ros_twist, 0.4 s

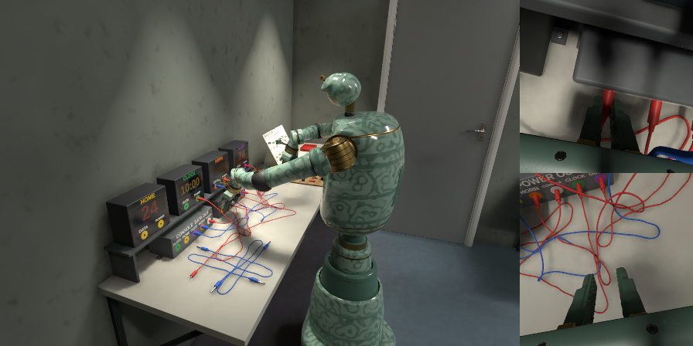R 412 -167 211, 40 0 -91, 1 -100 0, 26. L 635 53 48, 39 0 -92, 0 -100 0, 11. Base. Camera -94 1262 753, 38 -86 -34, -92 -40 -2

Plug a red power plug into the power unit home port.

right_twist: {linear: {x: 0.000, y: 0.000, z: 0.000}, angular: {x: 0.00, y: 0.00, z: 0.00}}
right_gripper: {position: 0.026}
left_twist: {linear: {x: 0.008, y: 0.000, z: -0.003}, angular: {x: 0.00, y: 0.00, z: 0.00}}
left_gripper: {position: 0.022}
cmd_vel: {linear: {x: -0.001, y: 0.000}, angular: {z: 0.001}}
